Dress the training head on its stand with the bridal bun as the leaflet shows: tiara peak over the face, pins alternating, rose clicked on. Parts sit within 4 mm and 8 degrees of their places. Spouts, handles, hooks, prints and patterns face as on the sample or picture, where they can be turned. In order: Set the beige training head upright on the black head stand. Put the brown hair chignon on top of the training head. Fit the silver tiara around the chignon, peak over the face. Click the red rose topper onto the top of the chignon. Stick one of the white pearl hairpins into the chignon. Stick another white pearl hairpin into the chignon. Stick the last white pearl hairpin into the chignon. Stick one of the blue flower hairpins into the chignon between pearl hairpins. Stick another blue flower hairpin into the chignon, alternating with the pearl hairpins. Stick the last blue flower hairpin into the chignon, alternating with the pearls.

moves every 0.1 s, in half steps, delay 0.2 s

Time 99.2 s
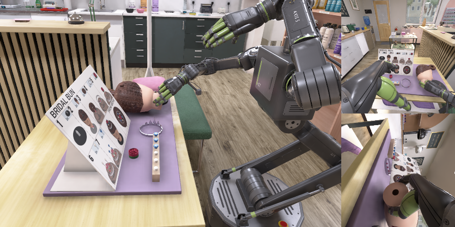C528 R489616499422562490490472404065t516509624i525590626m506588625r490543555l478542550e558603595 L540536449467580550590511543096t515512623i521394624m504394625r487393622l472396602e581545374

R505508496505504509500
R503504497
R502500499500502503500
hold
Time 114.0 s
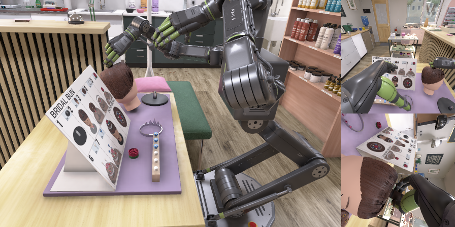C528 R432575508429570506491500400019t516530624i524565625m507564625r489543556l478542551e504576582 L500536446467580550590510543096t515512623i521394624m504394625r487393622l472396602e542545371

R510494500
R506496501501500502500
hold
hold
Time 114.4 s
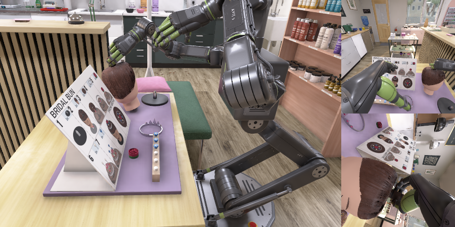C528 R436574508425566507491500400019t515530624i524565625m507564625r489543556l478542551e505577584 L500536446467580550590511543096t515512623i521394624m504394625r487393622l472396602e542545371

R504496499
R507496499501500502500
R513496497501500504500
R517496499501500507500
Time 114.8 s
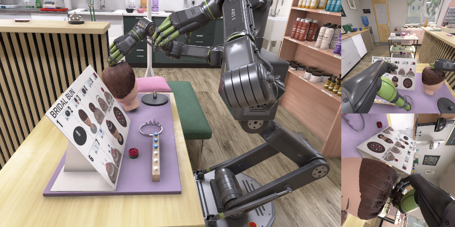C528 R436573508425566507490500400019t515530624i524565625m507564625r489543556l478542551e505577584 L500536446467580550590511543096t515512623i521394624m504394625r487393622l472396602e542545371

R522496498502500509500
R526496497503500510500
R526500497502500512500
R526500497502500512500
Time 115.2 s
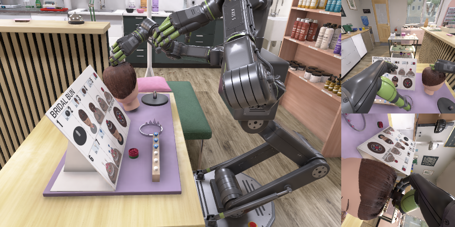C528 R439573507421561508490500400019t515530624i524565625m507564625r489543556l478542551e506578586 L500536446467580550590511543096t515512623i521394624m504394625r487393622l472396602e542545371

R526498497503500510500
R526498497503500510500
R527500496502500512500
R527500496502500512500
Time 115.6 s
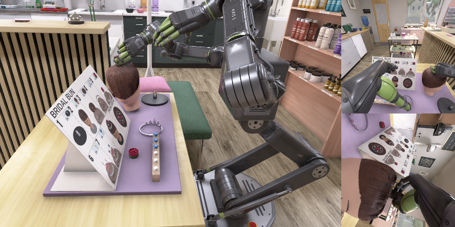C528 R444572506416554509490501400019t514530624i524565625m507564625r489543556l478542551e508579588 L500536446467580550590511543096t515512623i521394624m504394625r487393622l472396602e542545371

R526500497502500512500
R524500498502500512500
R526500497503500510500
R526500497503500510500
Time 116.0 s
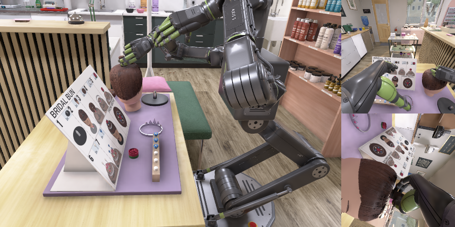C528 R449572505412546509490501400019t514530624i524565625m507564625r489543556l478542551e510581590 L500536446467580550590511543096t515512623i521394624m504394625r487393622l472396602e542545371

R520500496502500509500
R516500497501500507500
R513500500502500506500
R508500501501500504500
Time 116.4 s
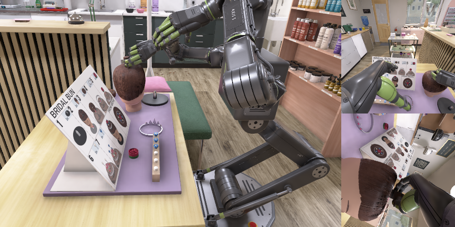C528 R454573505409539510490502401019t514530624i524565625m507564625r489543556l478542551e511582591 L500536446467580550590511543096t515512623i521394624m504394625r487393622l472396602e542545371

hold
Rt505537482
hold
hold
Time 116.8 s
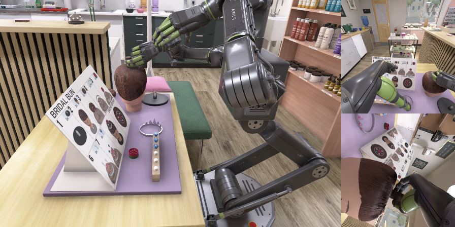C528 R456573505407536510490502401019t514530624i524565625m507564625r489543556l478542551e511583591 L500536446467580550590511543096t515512623i521394624m504394625r487393622l472396602e542545371

R503500500
R507500502500500503500
R511500504498500504500
R514502507497500505500
R514502507498500507500
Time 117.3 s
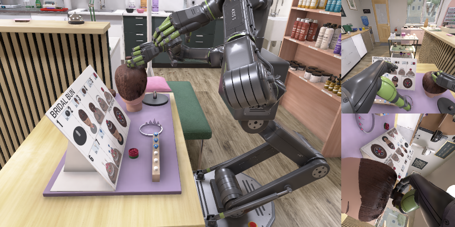C528 R457573505407535510490502401019t514530624i524564625m507564625r489543556l478542551e511583592 L500536446467580550590511543096t515512623i521394624m504394625r487393622l472396602e542545371

R515502506498500507500
R511502504497500505500t506537483m499481491
hold
R501500502
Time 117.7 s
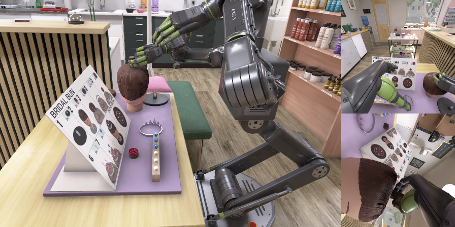C528 R460573506405531509490499401019t514530624i524564625m507564625r489543556l478542551e514585594 L501536446466580550590511543096t515512623i521394624m504394625r487393622l472396602e542545371

hold
R502502499
Rt507538482m497481491
R500498500
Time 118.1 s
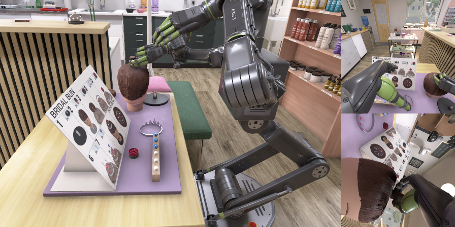C528 R460573507405530509490498401019t514530624i524564625m508564625r489543556l478542551e514586595 L501536446466580550590511543096t515512623i521394624m504394625r487393622l472396602e542545371

hold
hold
hold
hold
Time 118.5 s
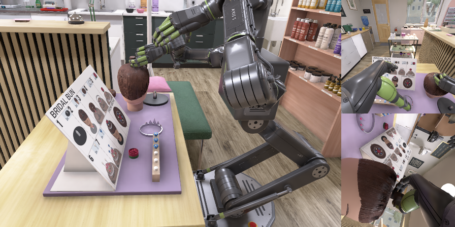C528 R460573507405531509490498401019t514530624i524564625m507564625r489543556l478542551e514585595 L500536446467580550590511543096t515512623i521394624m504394625r487393622l472396602e542545371

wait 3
Rt508536483i497481493m498482491
Rt504518494i498491497m499491496
R502500499t500499500i500501500m501500500
Rt500498500i500503500m501502500
R503500497t500497500i500505500m501505500
R502500499t501490500i500512500m500512500r500499502l500499502
Rt502478499i500520500m499520500r501497503l501498503
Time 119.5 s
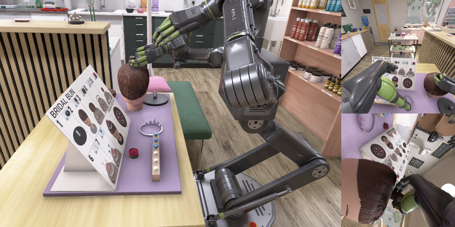C528 R460573507405530509490498401023t513526624i524565625m507565625r489543556l478542551e514585595 L500536446467580550590511543096t515512623i521394624m504394625r487393622l472396602e542545371

Rt503478499i500516500m499516500r500498506l501498506
Rt502483498r500499504l500500504
Rt500497500r500500503l500500503
Rt499504501r500500502l500500502
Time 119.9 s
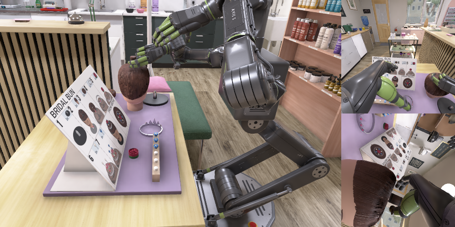C528 R460573506405531509490498400060t515508624i524583625m507583625r490540559l478540554e514586595 L500536446467580550590511543096t515512623i521394624m504394625r487393622l472396602e542545371

Rt499507501r500500502
Rr500500502
Rr500500502l501500501
Rr500500502
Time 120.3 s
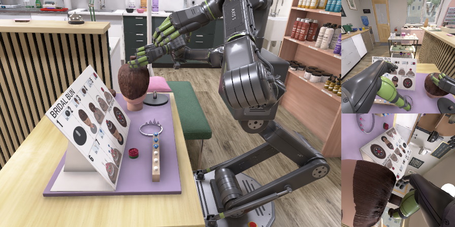C528 R460573506405531509490498400064t515506624i524585625m507585625r490540563l478540558e514586595 L500536446467580550590511543096t515512623i521394624m504394625r487393622l472396602e542545371

Rt500502500i500498500m500499500l501499501
R501496502t501506500i499497500m500498500
R501494507t501519499i499490500m500491499r500501498l500500499
R500488510t500508500i499496500m500496500r500501500l500501500
R500480510t501521497i499488499m499489498r500500498l500501498
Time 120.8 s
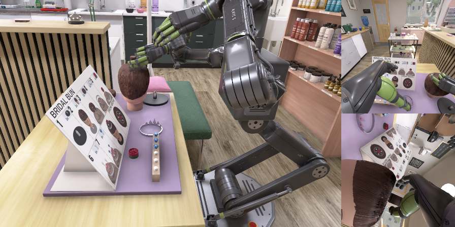C528 R460573507405531509490498400057t515511624i524583625m507584625r490540566l479539559e514586595 L500536446467580550590511543096t515512623i521394624m504394625r487393622l472396602e542545371

R501472507t499492500i501503500m500502501r500500502l500500501
R499464508
R501462507499500498500t499484501
R501464507499500496500t500493500
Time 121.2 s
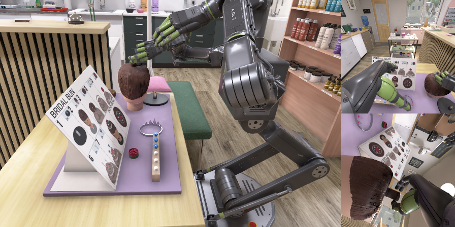C528 R460569509405531509490498400039t515522624i523576625m506577625r490540565l478540559e515583596 L500536446467580550590511543096t515512623i521394624m504394625r487393622l472396602e542545371

R501472504499500486500t500499500
R500480503497500474500
R498488501497500468500
R497492500496500467500
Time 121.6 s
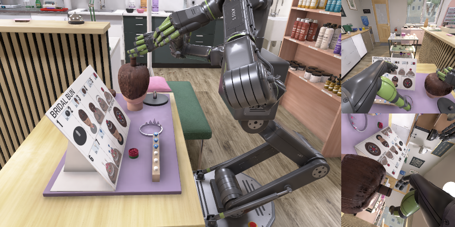C528 R459562510408538509490498401054t515512624i524581625m506581625r490541566l478539559e514578595 L500536446466580550590511543096t515512623i521394624m504394625r487393622l472396602e542545371

R497494500497500464500
R498494501497498464500
R498494501497498464500
R498496501497500464500
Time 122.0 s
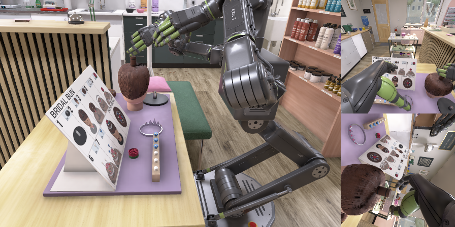C528 R459562510421561507490499401053t515512624i524581625m506581625r490541566l478539559e510573592 L500536446466580550590511543096t515512623i521394624m504394625r487393622l472396602e542545371

R498496501497500464500
R497494500497500464500
R497494500497500464500
R497496500498500466500
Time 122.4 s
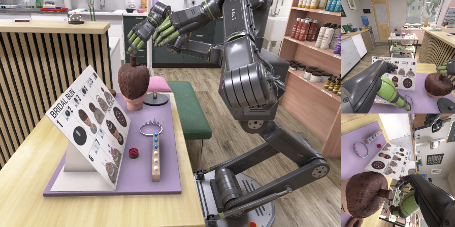C528 R459562510440580505490499400053t515512624i524581625m506581625r490541566l478539559e507569587 L500536446467580550590511543096t515512623i521394624m504394625r487393622l472396602e542545371

R498496501496500467500
R497494503496500467500
R497494503497500464500
R497496500497500464500
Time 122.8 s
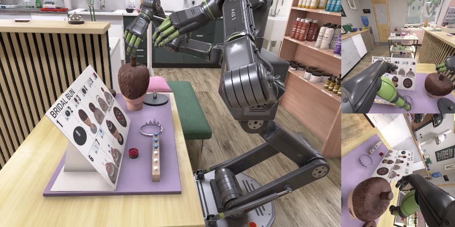C528 R459562510463593503490499401053t515513624i524581625m506581625r490541566l478539559e504566581 L500536446467580550590511543096t515512623i521394624m504394625r487393622l472396602e542545371

R497496500498500466500
R497496503498500466500
R497496503498500466500
R496498501496500467500
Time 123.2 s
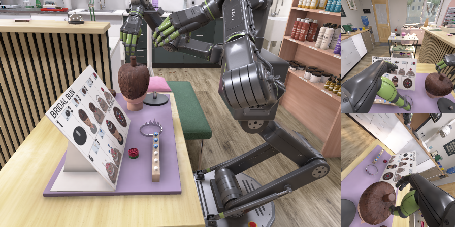C528 R459561510489599500490499400053t515513624i524581625m506581625r490541566l478539559e501563575 L500536446467580550590511543096t515512623i521394624m504394625r487393622l472396602e542545371

R497500500497500471500
R500500500499500480500
R501500502500500490500
R503498503499500496500
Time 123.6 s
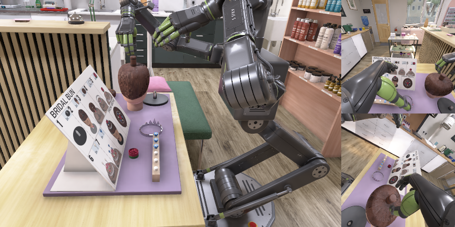C528 R459562510513599498490500401053t515513624i524581625m506581625r490541566l478539559e499561568 L500536446467580550590511543096t515512623i521394624m504394625r487393622l472396602e542545371

R501498502
hold
hold
R501506502
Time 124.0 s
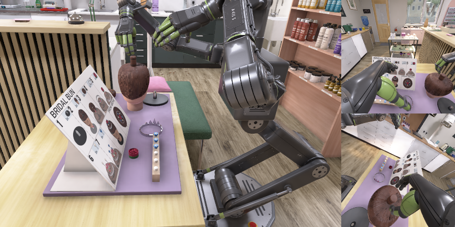C528 R459562510516599498490500400053t515513624i524581625m506581625r490541566l478539559e499560567 L500536446467580550590511543096t515512623i521394624m504394625r487393622l472396602e542545371

R503516500501500502500e504510512
R501526502e504516515
R503530503e503520516
R501532502
R501526502
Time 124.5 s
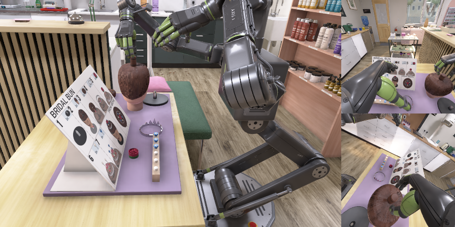C528 R459565510516599499490500401053t515513624i524581625m506581625r490541566l478539559e499562568 L500536446467580550590510543096t515512623i521394624m504394625r487393622l472396602e542545371

R501520502
R503516500
R503510500
R503504500
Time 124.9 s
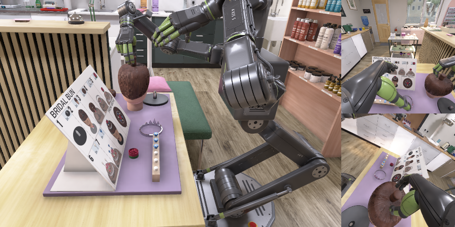C528 R459571510516599498490500400053t515513624i524581625m506581625r490541566l478539559e499566571 L500536446467580550590511543096t515512623i521394624m504394625r487393622l472396602e542545371

hold
R501498502
Rt500502500i500499500m500499500
Rt500506500i500495500m500495500
hold
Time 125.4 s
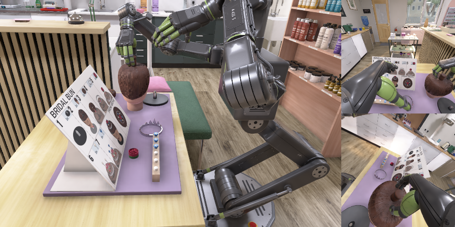C528 R459573510516599498490500401053t515513624i524581625m506581625r490541566l478539559e499568571 L500536446467580550590511543096t515512623i521394624m504394625r487393622l472396602e542545371

Ri500495500m500495500
Rt500504500i500495500m500495500
Ri500495500m500495500
Rt500503500i500496500m500495500
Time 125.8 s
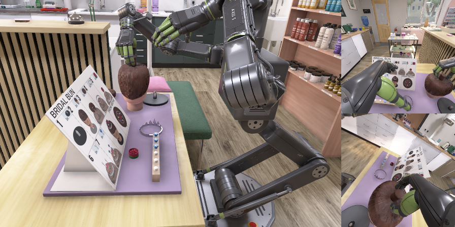C528 R459573510516599498490500401042t515518624i524576625m506575625r490541566l478539559e499568571 L500536446467580550590511543096t515512623i521394624m504394625r487393622l472396602e542545371

Rt500503500i500496500m500495500
Rt500503500i500496500m500495500
Rt500503500i500496500m500495500
Rt500504500i500496500m500495500
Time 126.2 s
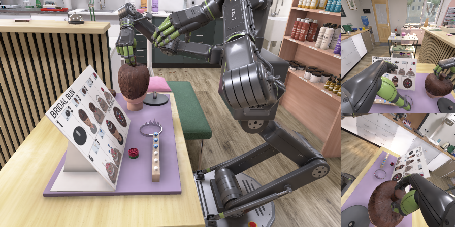C528 R459573510516599498490500401033t515522624i524570625m506569625r490541566l478539559e499568571 L500536446467580550590511543096t515512623i521394624m504394625r487393622l472396602e542545371

Ri500496500m500495500
Rt500504500i500496500m500495500
Rt500504500i500496500m500499499
Rt500504500i500495500m500500499
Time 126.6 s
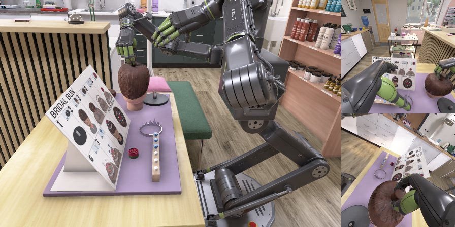C528 R459573510516599498490500400024t515525624i524565625m506564626r490541566l478539559e499568571 L500536446467580550590511543096t515512623i521394624m504394625r487393622l472396602e542545371

Rt500501500i499500500m500497499
Rt501510497i498495498m499492497r500500498l501500499
Rt501517495i498492497m499488496r500500497l501500497
Ri499491497m499490496
Rt501517495m500490496r500500497
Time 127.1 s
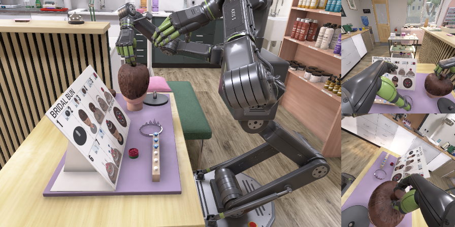C528 R459573510516599498490500400021t515527624i524564625m506563625r490541566l478539559e499568571 L500536446467580550590511543096t515512623i521394624m504394625r487393622l472396602e542545371

Rr500500497l501500498
Rt501518494i498491497l501500498
Rm500490496r500500497l500500498
Rt501519494m500489496l500500498
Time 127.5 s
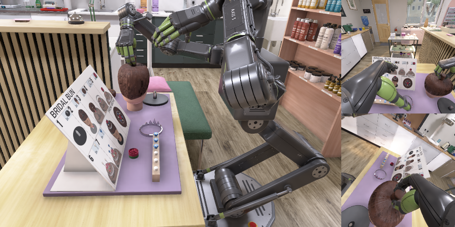C528 R459573510516599498490500400019t515528624i524563625m506562625r490540562l479539556e499568571 L500536446467580550590511543096t515512623i521394624m504394625r487393622l472396602e542545371

Rt502521493i498489496m499488495r500500497l500500498
Rt502522493l500501498
R501496502t502523493m499487495r500501498l500501498
Rt502523492i499489497r500501498
R503492500t502524492l500501499
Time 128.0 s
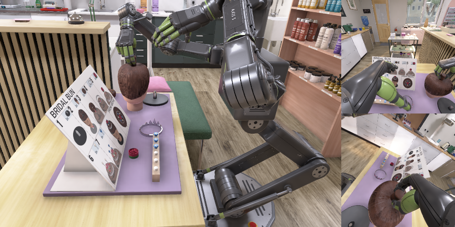C528 R459573510516599498490500400019t515528624i523563625m506562625r490540559l479540553e499568571 L500536446467580550590511543096t515512623i521394624m504394625r487393622l472396602e542545371

R504490502t502526491i498487496m500486494r499501499l500501499
R504488502t502526490
R503490500500500503500r500501499
R503490500r500502499
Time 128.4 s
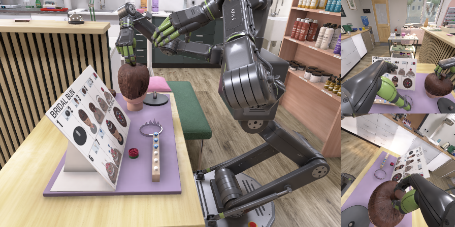C528 R458573510516599499490500401019t515528624i524563625m506562626r490541557l478541551e499567571 L500536446467580550590510543096t515512623i521394624m504394625r487393622l472396602e542545371

hold
hold
R503492500
R503488500
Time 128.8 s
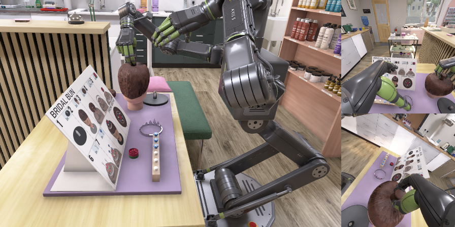C528 R459572510515599498490500400018t515529624i523563625m506562626r490543556l478542551e499567571 L500536446467580550590511543096t515512623i521394624m504394625r487393622l472396602e542544371

R503482500500502500500
R504478502500504500500
R508468506500508500500
R510462510500514500500
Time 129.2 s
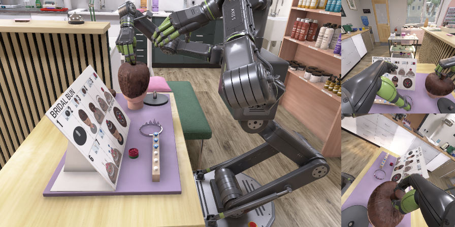C528 R459571510515599498489500401018t515529624i523563625m506562626r490543556l478542551e499566571 L500536446467580550590511543096t515512623i521394624m504394625r487393622l472396602e542544371

R514462511500520500500
R517464515500524500500
R521462519500530500500
R522464521500534500500
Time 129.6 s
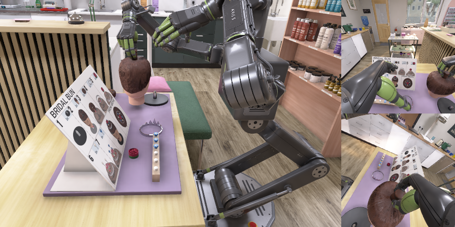C528 R460565511515599497480500402018t515529624i523563625m506562626r490543556l478542551e501564573 L500536446467580550590511543096t515512623i521394624m504394625r487393622l472396602e542544371

R522468521500536500500
R523470522502536499500
R525472521502538499500
R523476522500538500500
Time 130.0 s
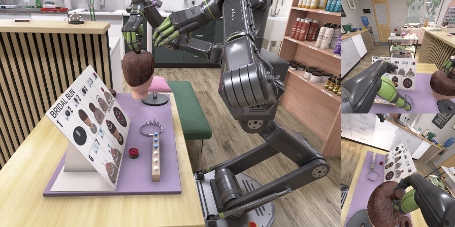C528 R464559515514599494456500410018t515529624i523563625m506562626r490543556l478542551e504562580 L500536446467580550590511543096t515512623i521394624m504394625r487393622l472396602e542544371

R522478521500538500500e525486534
R522480521500538500500
R523484522500538500500t501525490
R523488522502538499500
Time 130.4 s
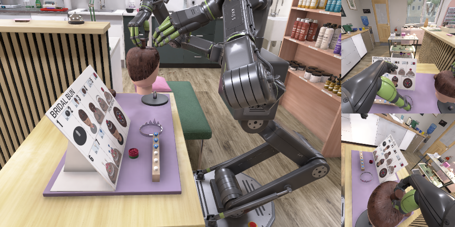C528 R469555520512599491433501426018t515529624i523563625m506562626r490543556l478542551e509559588 L500536446467580550590510543096t515512623i521394624m504394625r487393622l472396602e542544371

R522488521502538499500
R522490521500538500500
R523494522500538500500
R523498522500538500500
